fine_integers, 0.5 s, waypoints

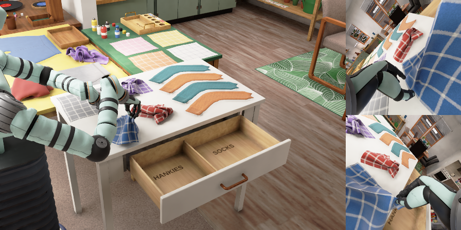R 558 -109 971, -1 0 -100, 100 3 -1, 0, tips 13 34 104, 18 42 105, 4 41 105. L 507 45 890, 0 0 -100, -95 -32 0, 21, tips 13 -16 105, 13 -62 106, 5 -36 63. Base. Camera -6 -1325 1853, 45 71 -55, 85 -52 2
55775,-10936,97089,-21889,-22496,80,0,1301,3372,10443,1799,4159,10535,440,4060,10507,50695,4539,89040,25431,-18353,5,2085,1271,-1600,10468,1282,-6245,10555,527,-3647,6268,0,0,0

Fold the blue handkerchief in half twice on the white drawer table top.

55776,-10915,97092,-21892,-22494,81,0,1753,6562,8637,1454,1979,9335,413,3038,9887,50810,4463,87770,25595,-18147,-1,2087,1281,-1584,10473,1281,-6214,10568,525,-3649,6303,1,14,-1
